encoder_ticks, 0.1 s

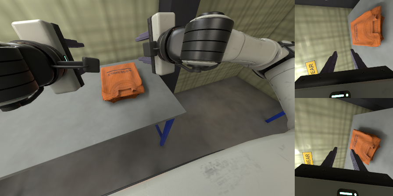R joints 89 45 -68 138 -142 90 168, 513 -112 1161, 91 17 -37, -37 -1 -93, 54. L joints 112 37 -92 134 -138 88 6, 517 88 1160, 93 -10 -37, -37 -1 -93, 54. Torso joints 350. Base. Head -17 49. Camera 145 -23 1316, 63 -20 -75, -30 -96 0
3061,2556,1269,3617,429,3076,3962,54,3319,2473,1001,3575,474,3053,2122,54,350,0,0,2048,1852,2602

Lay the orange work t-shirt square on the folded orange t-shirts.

3049,2561,1255,3624,408,3070,3970,54,3309,2472,988,3582,454,3054,2133,54,372,0,0,2048,1853,2602
